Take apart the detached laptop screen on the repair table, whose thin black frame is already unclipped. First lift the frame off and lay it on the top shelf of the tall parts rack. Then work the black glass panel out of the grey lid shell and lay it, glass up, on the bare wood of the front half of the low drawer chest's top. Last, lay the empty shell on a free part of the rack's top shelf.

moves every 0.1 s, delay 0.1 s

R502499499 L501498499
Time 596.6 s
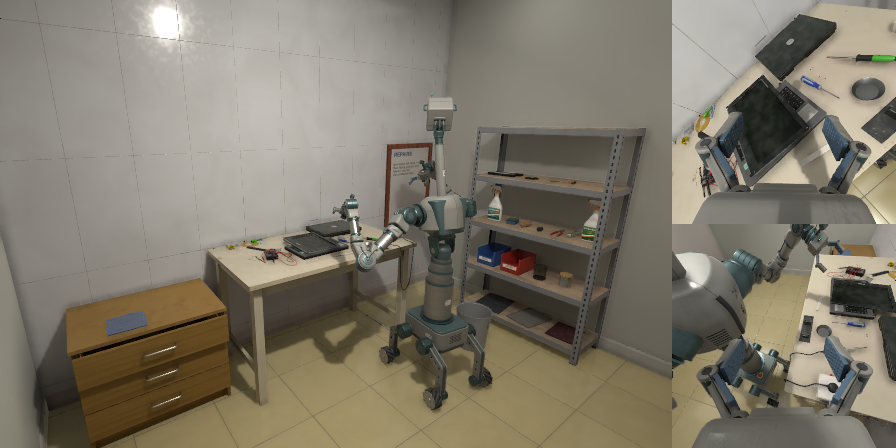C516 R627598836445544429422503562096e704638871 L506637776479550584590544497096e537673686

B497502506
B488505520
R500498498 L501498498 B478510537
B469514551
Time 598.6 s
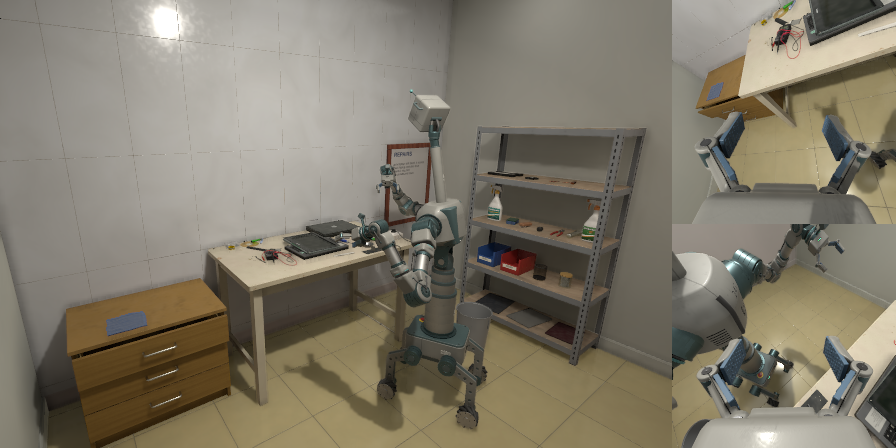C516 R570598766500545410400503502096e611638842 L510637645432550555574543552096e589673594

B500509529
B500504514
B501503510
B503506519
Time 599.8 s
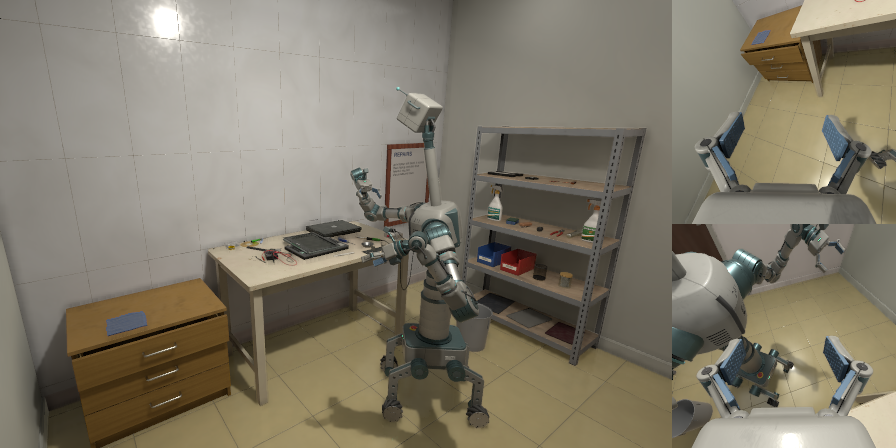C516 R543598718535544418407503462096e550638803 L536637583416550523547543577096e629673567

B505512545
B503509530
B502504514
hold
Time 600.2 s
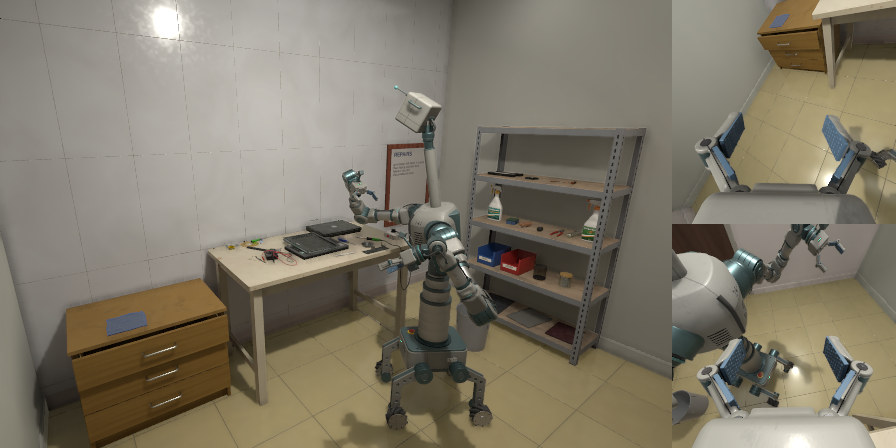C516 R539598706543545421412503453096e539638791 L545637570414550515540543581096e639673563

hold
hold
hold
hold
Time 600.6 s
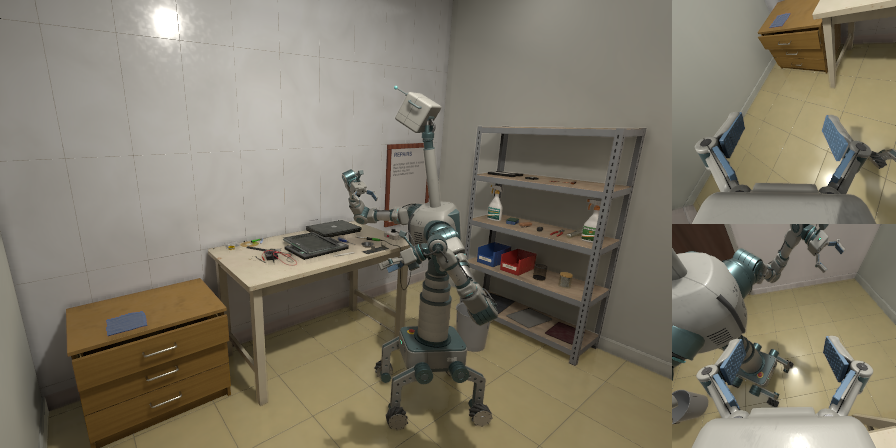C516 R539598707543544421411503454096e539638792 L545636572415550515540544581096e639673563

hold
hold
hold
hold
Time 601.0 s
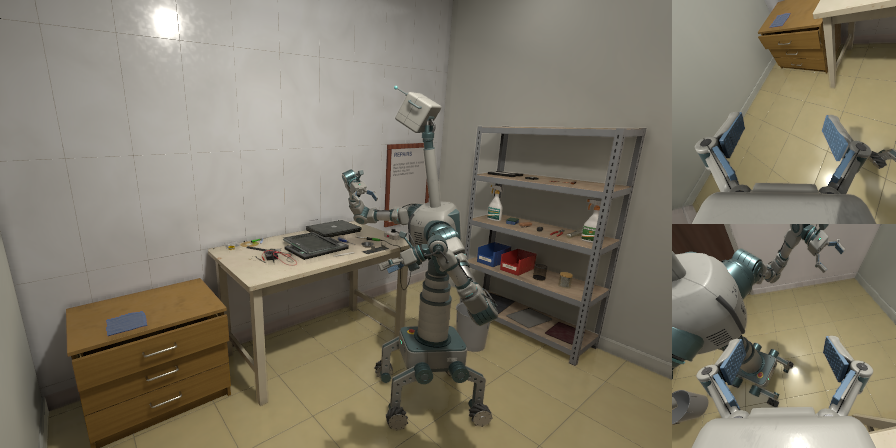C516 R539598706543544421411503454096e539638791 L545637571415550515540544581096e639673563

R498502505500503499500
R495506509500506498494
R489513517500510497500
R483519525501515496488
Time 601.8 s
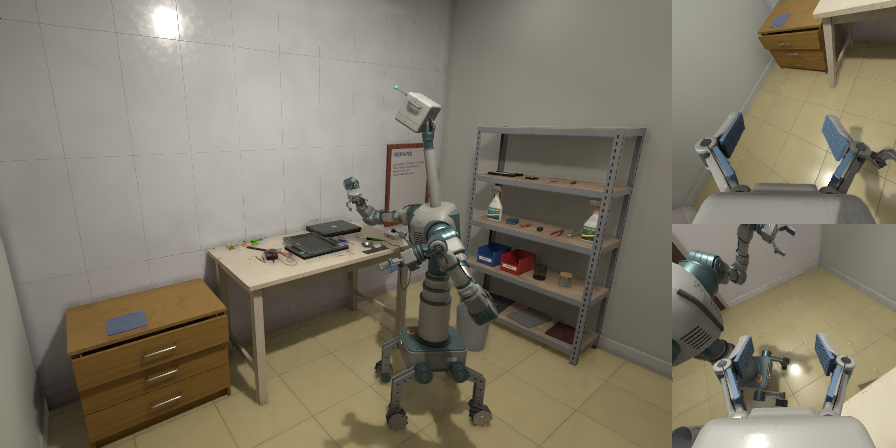C516 R525614724512544411401515494078e559646813 L545636571415550515540544581096e639673563

R472531539505525495500
R471530539506524496493
R471531539507523497500
R472532539507523497494
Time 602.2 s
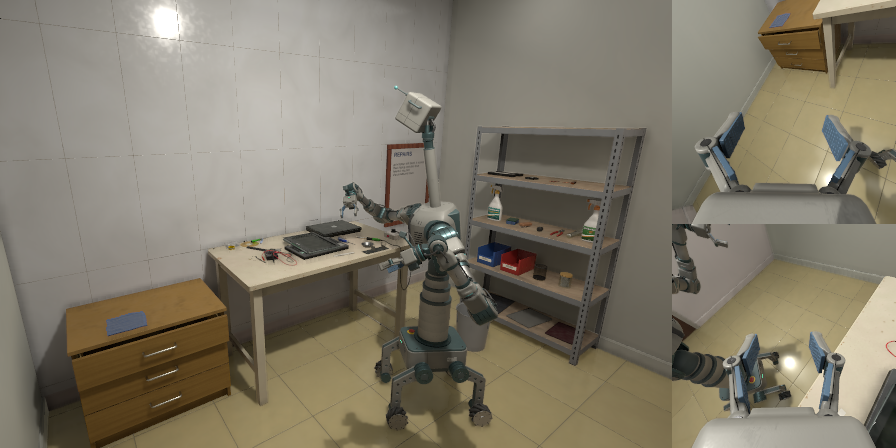C516 R512627741484551415407520530065e575645824 L545636571415550515540544581096e639673563

R473532539508522498500
R473532539509521499494
R473533539510520499500
R473535538510519500494
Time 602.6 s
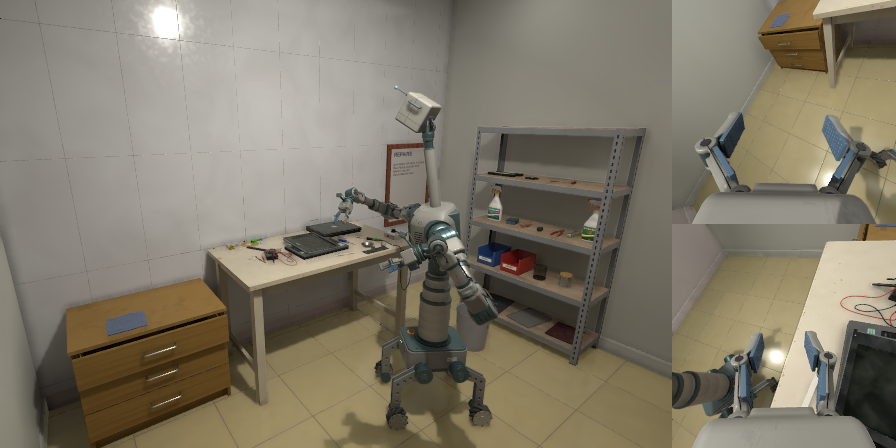C516 R500642757461561431421517559053e586640829 L545636571415550515540544581096e639673563

R474535537511518500500
R475535535511516500496
R478531531510514501500
R483527525509511501500
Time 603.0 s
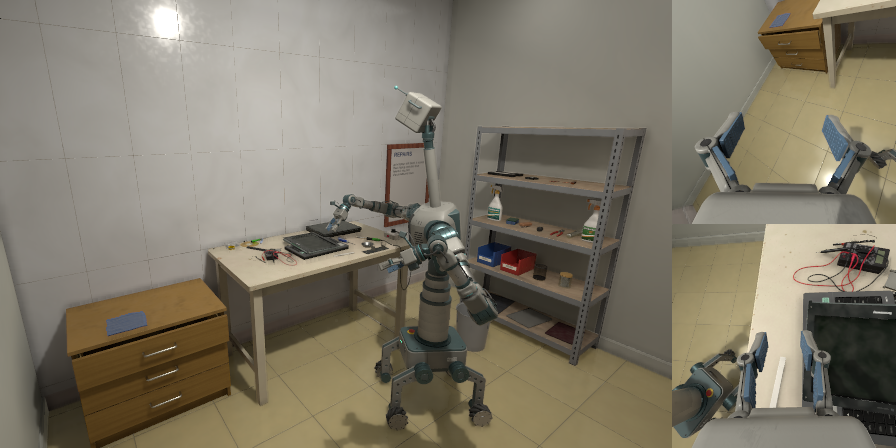C516 R488657772447569452437506578043e588640830 L545636571415550515540544581096e639673563

R489518517506507501500
R493511510504504501500
hold
R500500501501501500500
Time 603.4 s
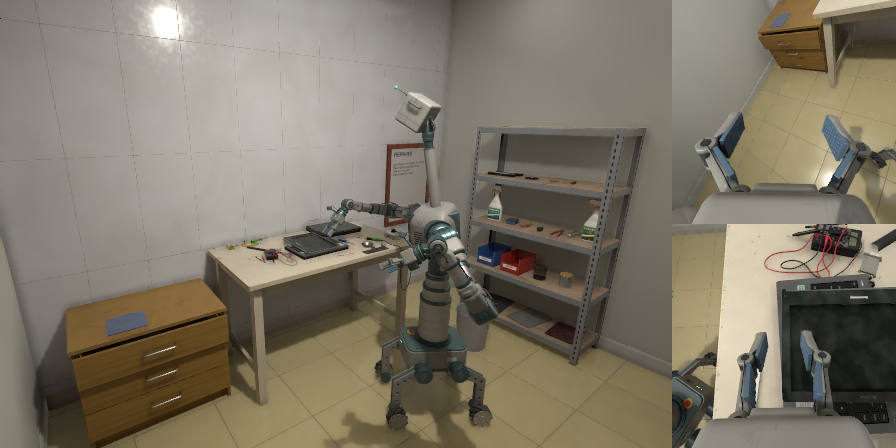C516 R484663777443572460443500582043e588641830 L545636572415550515540544581096e639673563

hold
hold
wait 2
R502498499
R502497499
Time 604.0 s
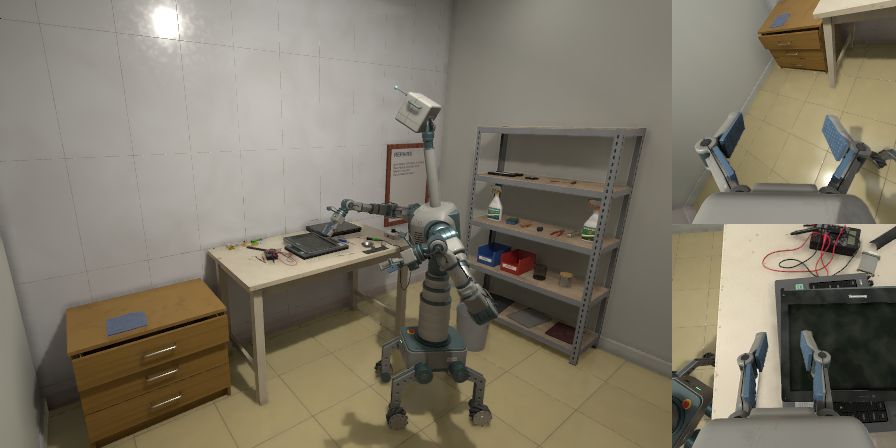C516 R485663777443572461443500582043e588641830 L545636571415550515540544581096e639673563

hold
hold
hold
R501504500
R502512501
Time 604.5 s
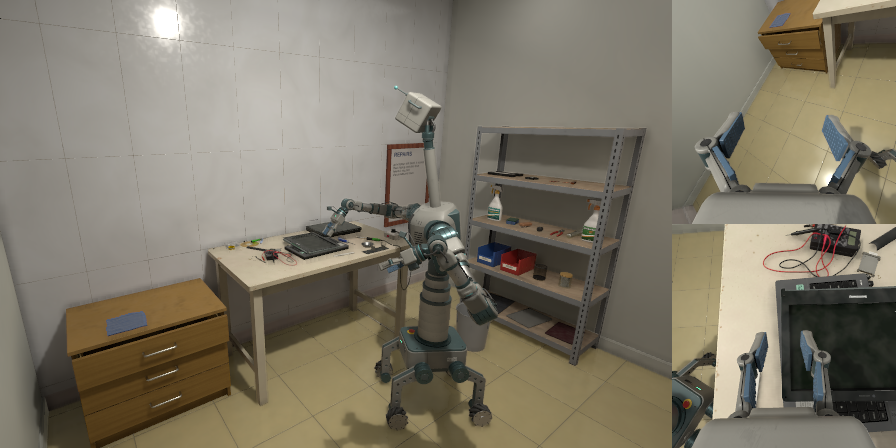C516 R485664777443572461443500582043e588641830 L545636571415550515540544581096e639673563

R502523501500501500500
R503531501
R503532501
R502527501
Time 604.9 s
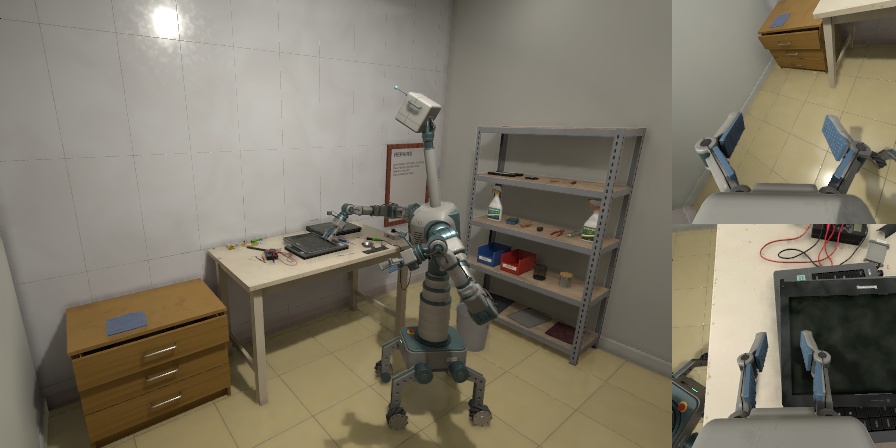C516 R485674777443572461444500583043e590643830 L545636571415550515540544581096e639673563

R501518501
R501512500
hold
R501501500
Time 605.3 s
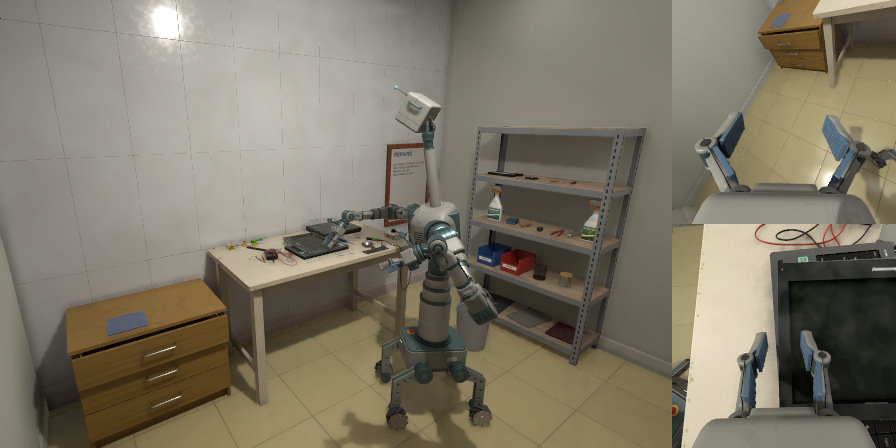C516 R485682777443572461444500583043e591644830 L545636571415550515540544581096e639673563

hold
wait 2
R501500500
R501503500
R501505500
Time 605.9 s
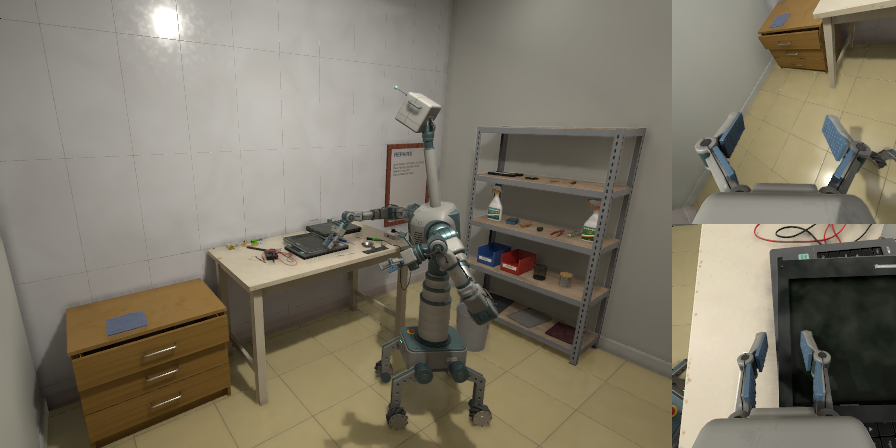C516 R485683778443572461444500583043e591644830 L545636571415550515540544581096e639673563

R501504500
R501498500
hold
hold
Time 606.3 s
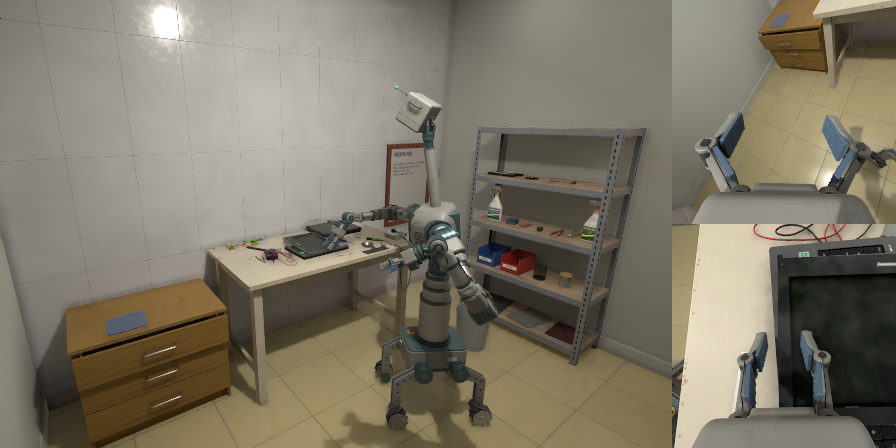C516 R485684777442572461444500583043e591645830 L545636571415550515540544581096e639673563

hold
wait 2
R501498500
R502496499500500500460
R502496500500500501460
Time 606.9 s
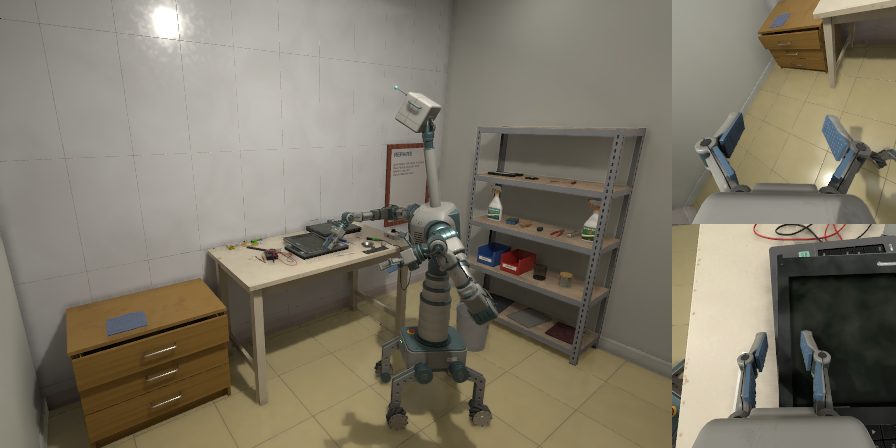C516 R485683777443572461444500583042e591644830 L545636571415550515540544581096e639673563

R501498500500500501460
R501499500500500500469
hold
hold
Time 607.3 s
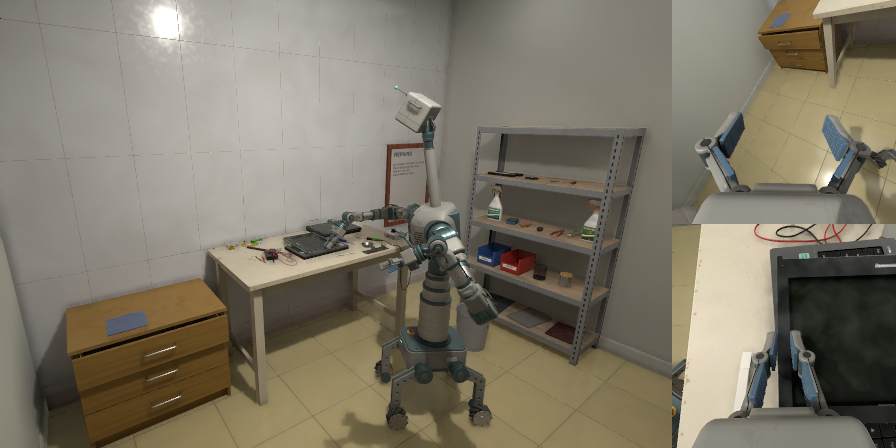C516 R485683777442572461444500583016e591644830 L545636571415550515540544581096e639673563

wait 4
R501499501
hold
hold
hold
R501496500
R501492500
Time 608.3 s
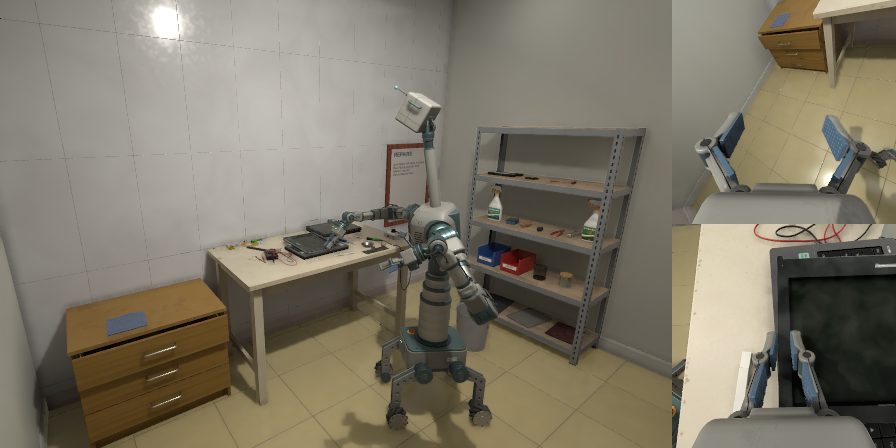C516 R485683778442572461444500583016e591644830 L545636571415550515540544581096e639673563

R501484500
R501478501
R504471505501502500500
R509467509502505499500
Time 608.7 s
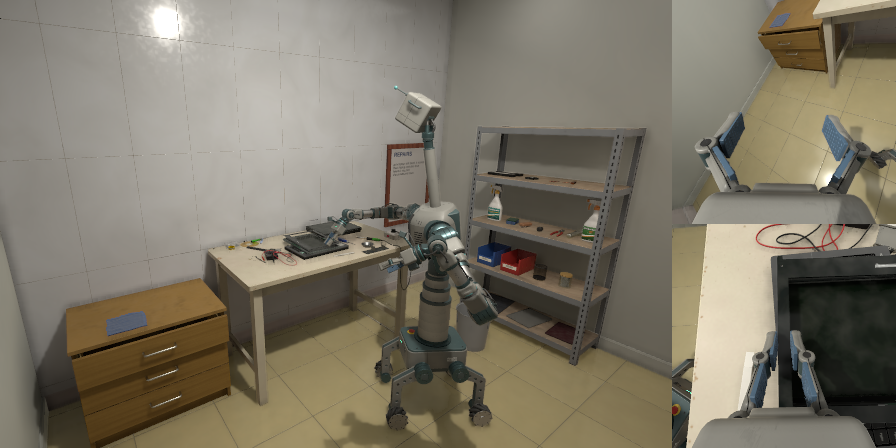C516 R486677778443572461444500583016e591641831 L545636571415550515540544581096e639673563

R516464518504508497500
R522462526505511496500
R528460532506514496500
R532460536506517496500
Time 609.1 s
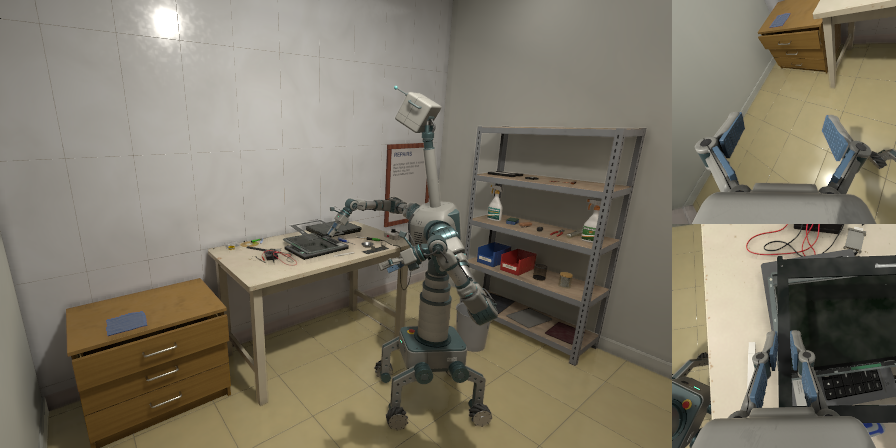C516 R494659789441577477459497591016e600625834 L545636572415550515540544581096e639673563

R534460539506518495500
R534461540506518495500
R534462540506519496500e533463492
R535463540506519496500e530467489
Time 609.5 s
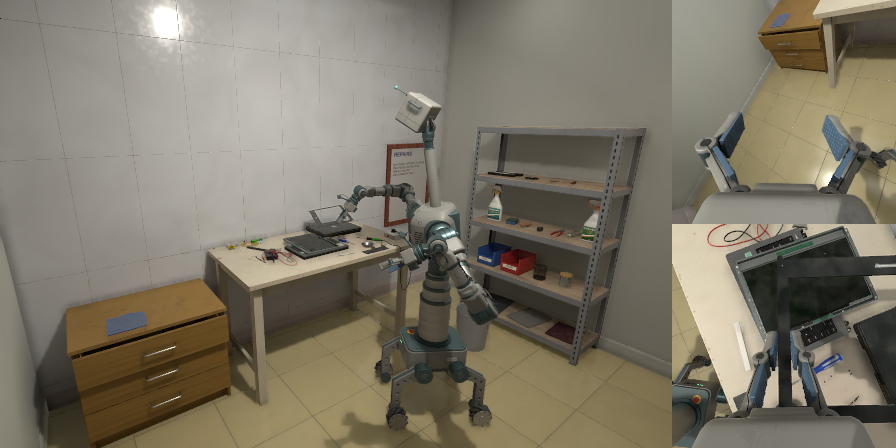C516 R506645803442582496482491598016e615603832 L545636572415550515540544581096e639673563

R535463540506519496500e529469487
R535463541506520497500e527472486
R536464541506520498500
R536465541505521498500
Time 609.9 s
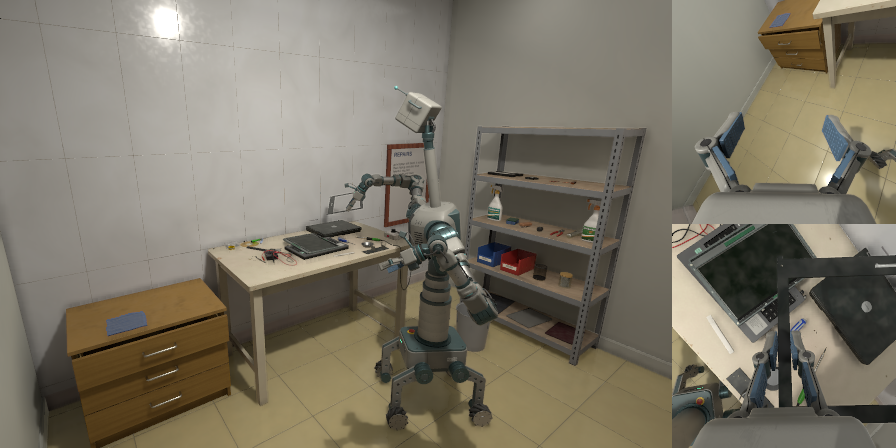C516 R520630821448584519510484598016e629591826 L545636572415550515540544581096e639673563

R536466542505521498500
R536466542505521499500
R537467542504522500500
R538467542504522501500
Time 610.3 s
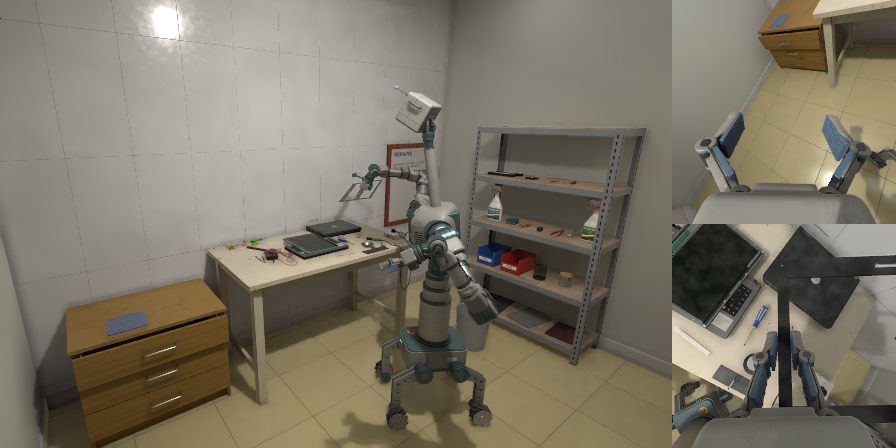C516 R535616839459583538539478589016e638583819 L545636572415550515540544581096e639673563

R538467543504522501500
R538467543504522501500e508497495
R538469543504522502500e505501498
R538470543504522503500e503503500
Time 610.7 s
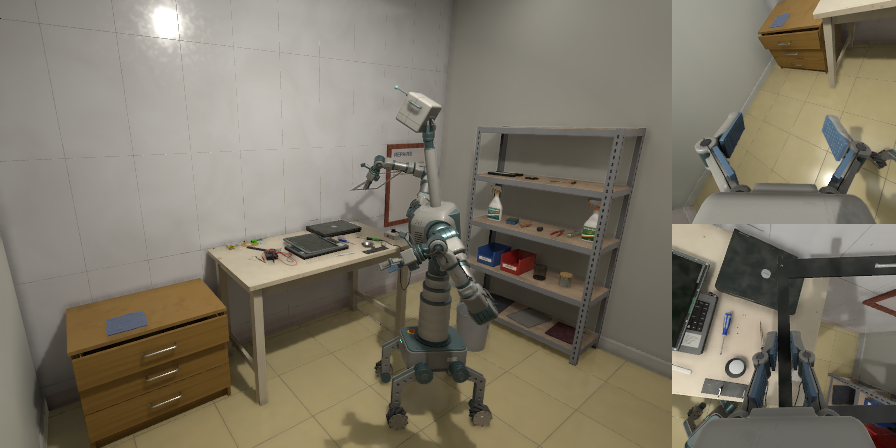C516 R551603857472580553565475572016e643581815 L545636571415550515540544581096e639673563

R538470543504522504500e500503502
R538470543503522505500
R538471544503522505500
R539471543503521505500
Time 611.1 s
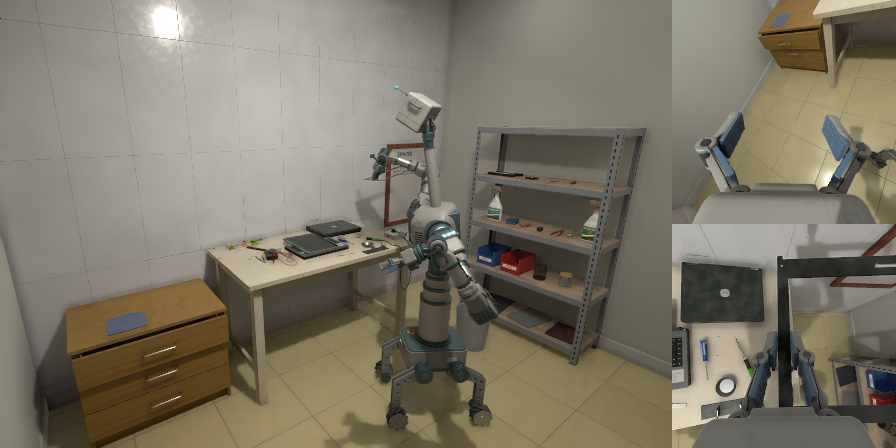C516 R566591875485576563586479546016e643580815 L545636572415550515540544581096e639673563

R539471543504521506500
R539471543504521507500
R538471543503521508500
R537472542503521508500
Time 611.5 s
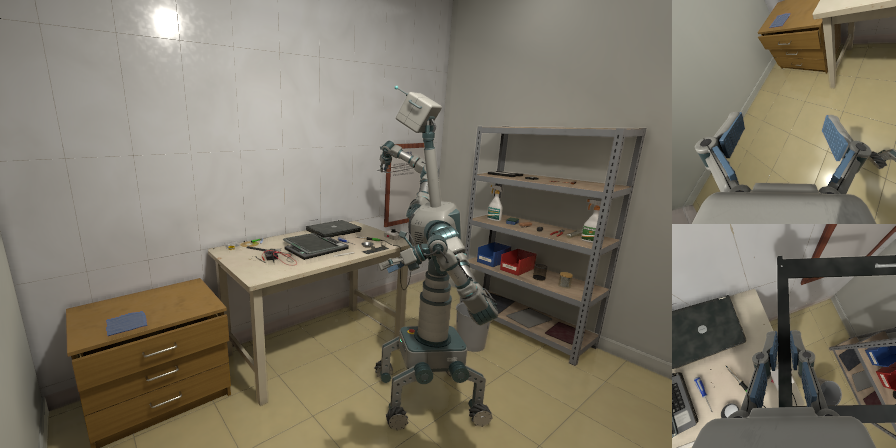C516 R582579894498574568598487517016e638576814 L545636572415550515540544581096e639673563

R534475538503519507500
R530478532503515506500
R522484523502511505500
R514490515502507503500
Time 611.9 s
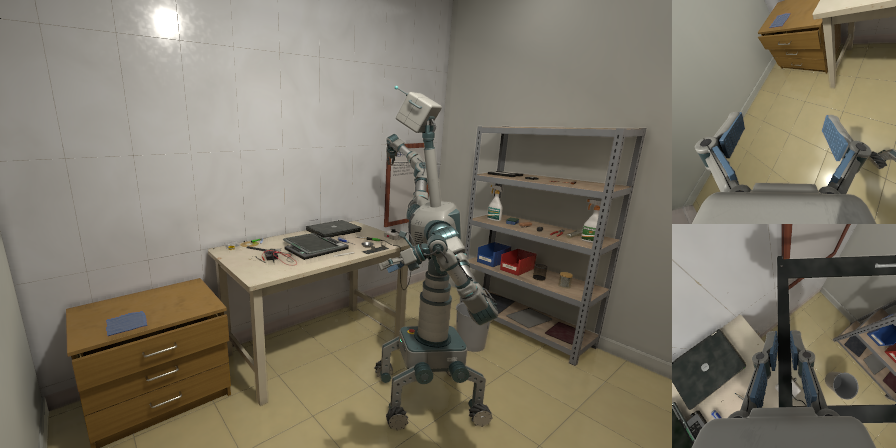C516 R595569909507573568600498492016e625573815 L545636572415550515540544581096e639673563

hold
R503498502
hold
hold
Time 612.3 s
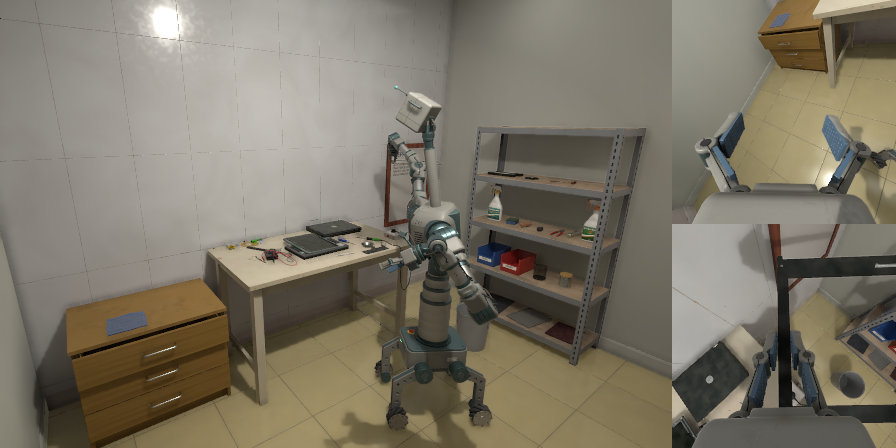C516 R597568912509572569599500488016e623573815 L545636572415550515540544581096e639673563

R501498499
hold
R501497499 L501498499
R502494499e498496500 L501495499e499497500
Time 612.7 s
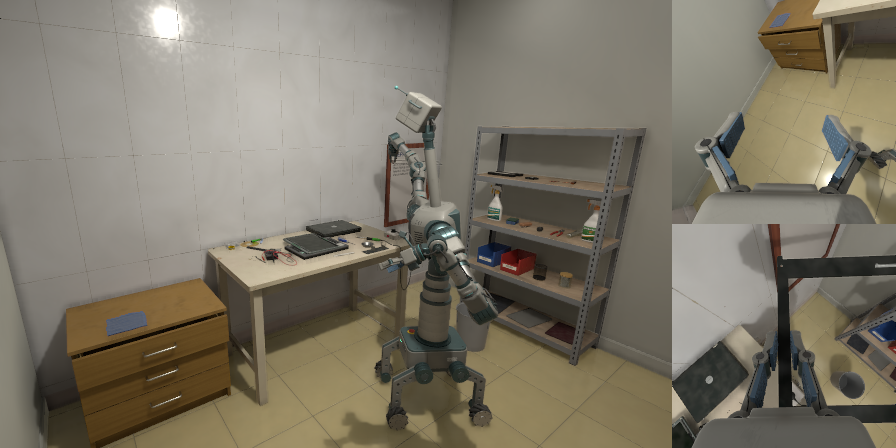C516 R597568912509572569599500488016e623573815 L545636572415550515540544581096e639673563

R503490499500501500500e499491500 L502491499e498494501
R503486499e501486499 L502487499e498491501
R503483499500500500500e502482499 L502484499500500501500e498487501
R502480498e503479499 L501480499e499483500
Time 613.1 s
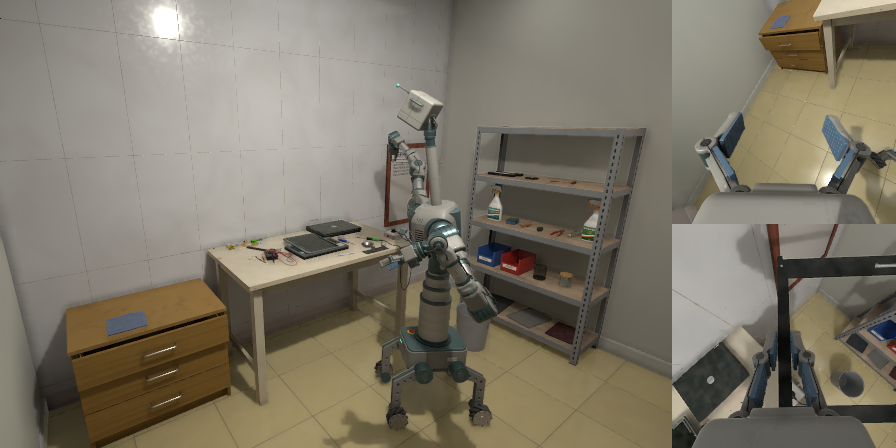C516 R598564912509572569599500487016e623567815 L545632572414549515540544581096e638669563

R502476498e500477499 L501477499e498479499
R502473499e496475499 L502474499e497477497
R501472499e495475499 L501474499e497476497
R500474499e498476499 L501476499e498477498
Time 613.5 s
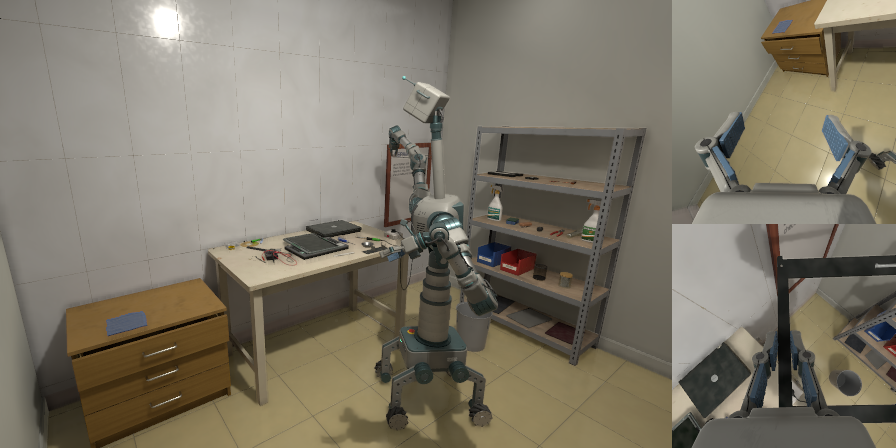C516 R598554912509572568599500487016e622557814 L545622572414549515539544581096e637660562

R501477499e501477500 L501478499e499479500
R501478499e503478500 L501478499e499480500
R501477499e502478500 L501478499e499480500
R501477499e501477500 L501478499e500479500
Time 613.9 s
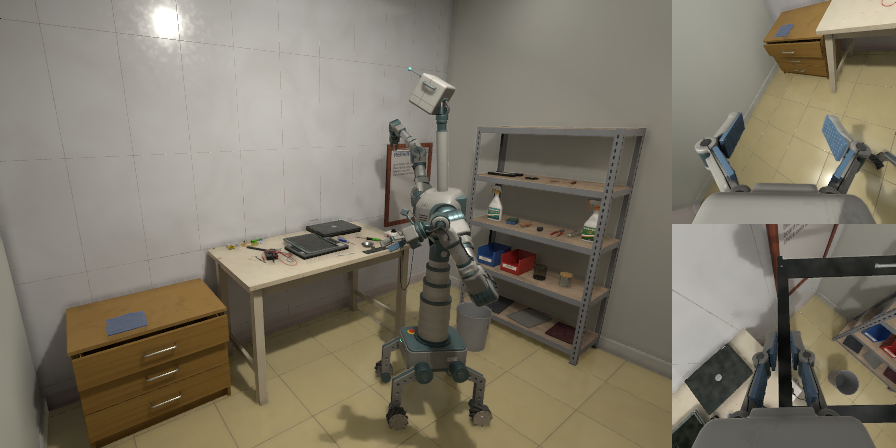C516 R598545912509572569599500487016e623547814 L545612572414549515539544581096e636651562

R501476499e500477499 L501478499e500479500
R501475498e499477499 L501477499e499479500
R501477498e501478500 L501478499e499480500
R501479499e502479500 L501480499e500480501
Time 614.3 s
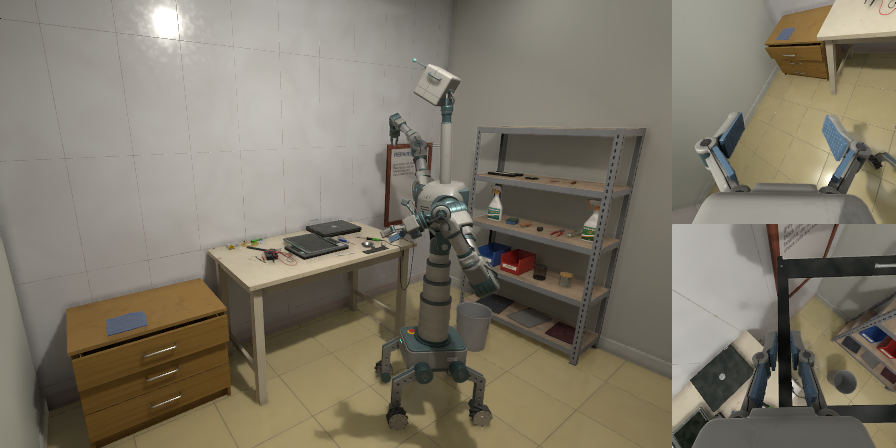C516 R598535912509572569599500487016e623537814 L545603572414549515539544581096e636641562

R501477499e500479500 L501479499e499480500
R501477499e499478500 L501478499e499480500
R500478499e501478500 L501479499e499480500
R501478499e503478500 L501480499e500481501
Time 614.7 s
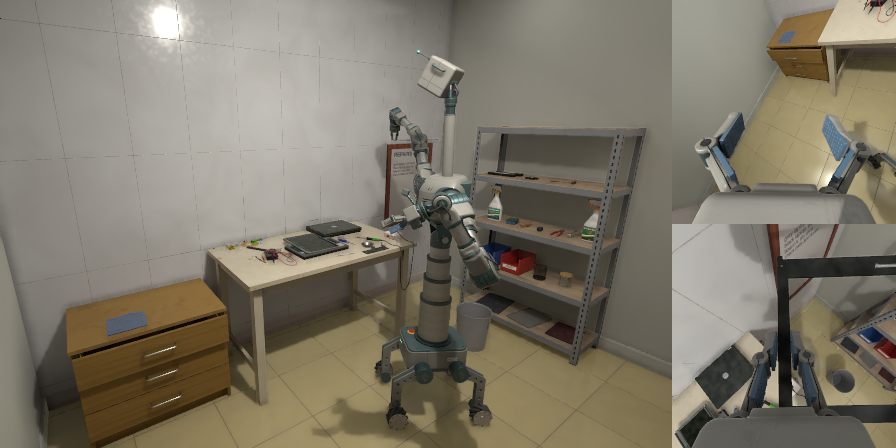C516 R598527912509572569599500487016e623528814 L545594572414549515539544581096e636633562

R501476498e501478500 L501478499e499479501
R501477498e501478499 L501478499e499479500
R501477499e499478499 L501478498e499479500
R501478499e500478500 L501480498e499480501
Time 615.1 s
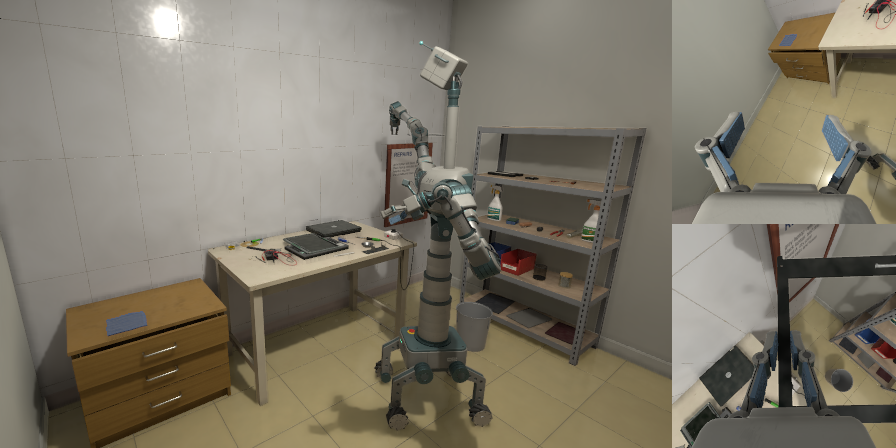C516 R598518912509572569599500487016e623519814 L545585572414549515539544581096e636624562

R501476498e500478500 L501479499e499480501
R501476498e499478499 L501478499e498479500
R501478499e500479499 L502479499e498480500
R501479499e501480500 L502480499e498481501
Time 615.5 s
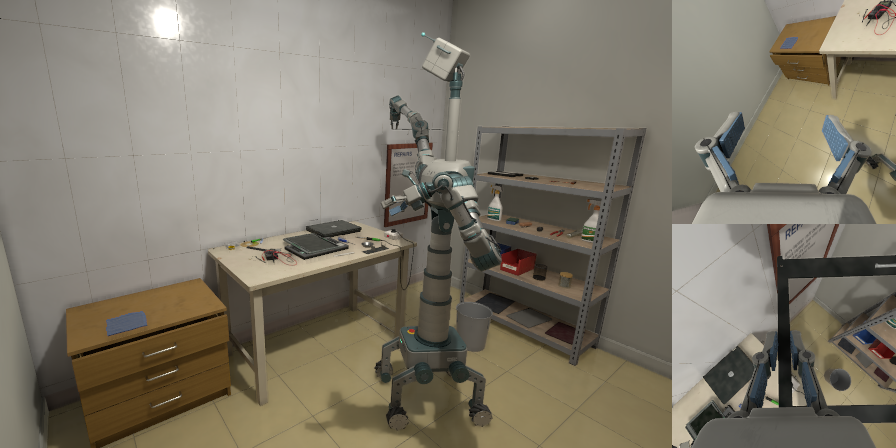C516 R597509912509572569599500487016e623509814 L545576572414549515539544581096e635615563

R501478499e501479500 L501480499500500500500e498481501
R501477498e500478499 L501479499e498479500
R502476498e499478499 L501478498e498480500
R502477498e500479499 L501479498e498480500
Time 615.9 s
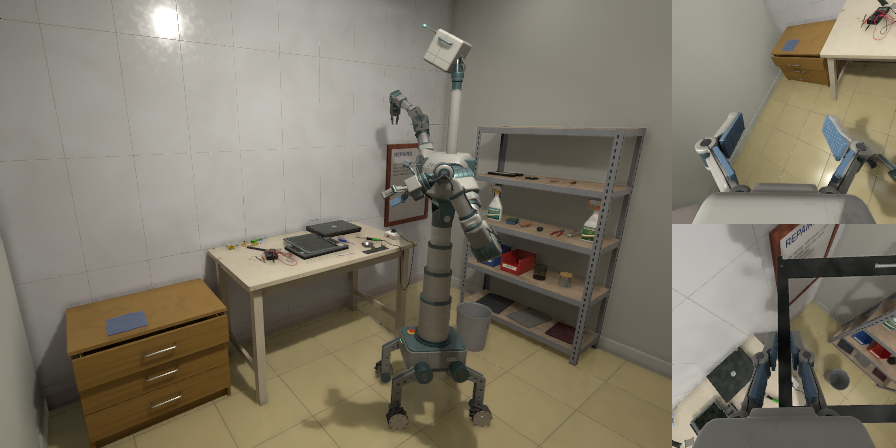C516 R597500912509572569599500487016e623500813 L545568572414549515540544581096e634607563

R501478498e500479500 L501480499e498481501
R501479499e501479500 L501481499e498482501
R502479499500500499500e501479499 L501480499e498481501
R502480499e503478499 L501481499e499482502
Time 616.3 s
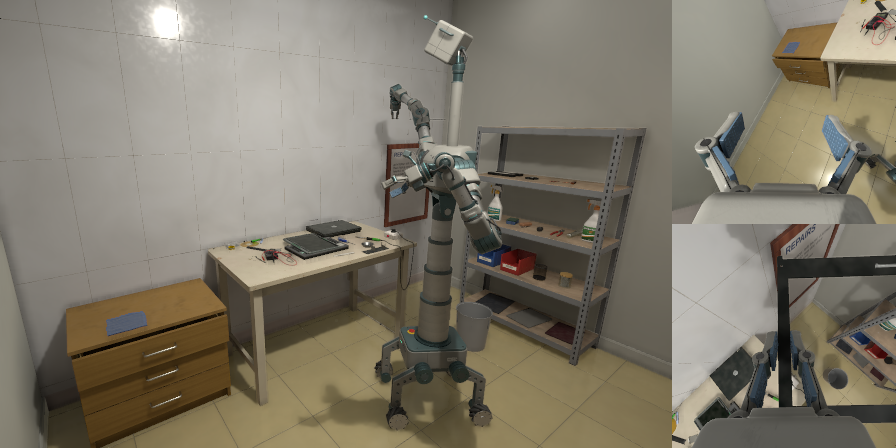C516 R597491912509572569599500487016e623491813 L545560572414549515540544581096e634599563

R501483498e507478499 L502484499e500485504
R501486498e506484499 L502488498e499489503
R502491499e502491499 L502492498e498494501
R501495499e499497499 L501496499e497498500
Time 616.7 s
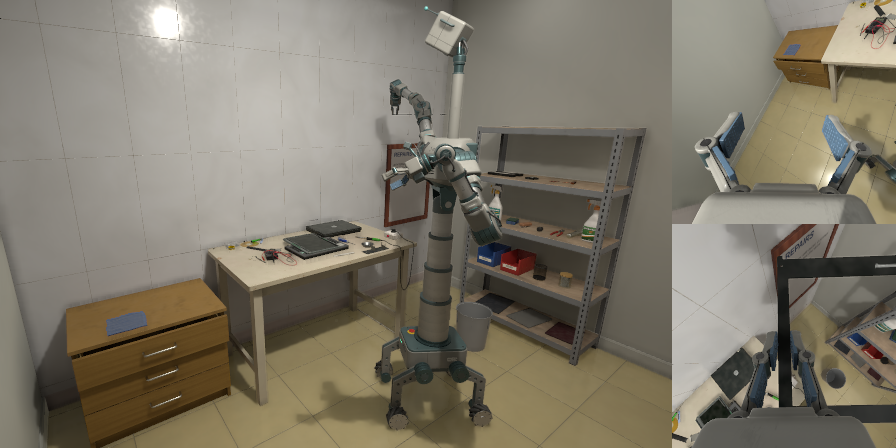C516 R597485912509572569599499487016e625484813 L545554572414549515540544581096e634594565

Re499499499 Le498499499
R501497498
hold
hold
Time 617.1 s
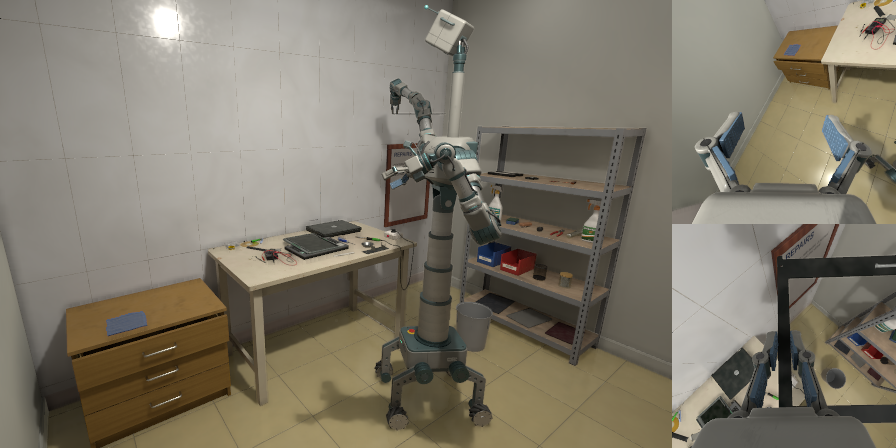C516 R597485912509572568599499487016e624484813 L545554572414549515540544581096e633594565

B498500497
B490499486
B478499470
L506497499500500500500 B466499455
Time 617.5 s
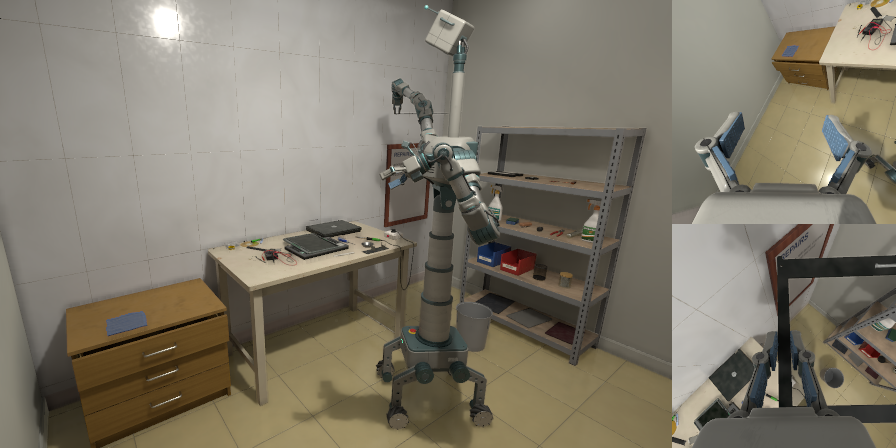C516 R609485914513572568598498482016e634484814 L542554576415550519543544579096e632594565

B458499443
B452499435
B449499431
L499500498 B449499432
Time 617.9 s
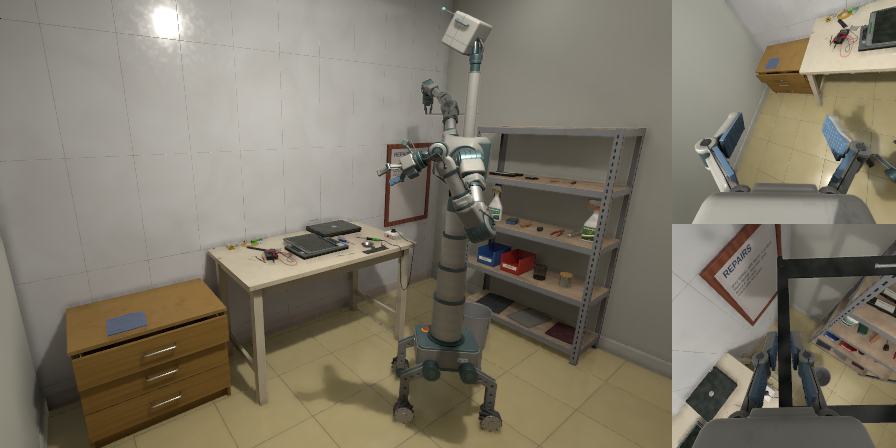C516 R673486916524573564594500465016e677484812 L545553596420550534557544569096e628594568

B454500438
B462500448
B472500462
B484499478
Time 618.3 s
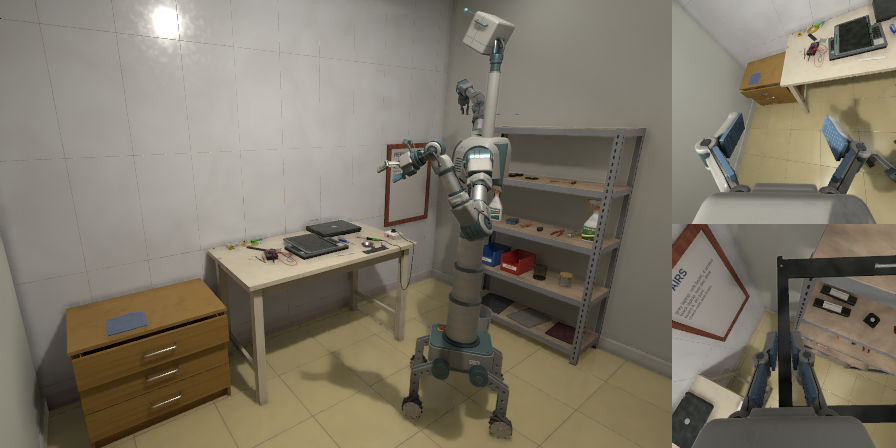C516 R725485906534572560587500451016e712484803 L548553610426549546567544560096e626594571

B493499489
B492495486
B482490472
B471485456
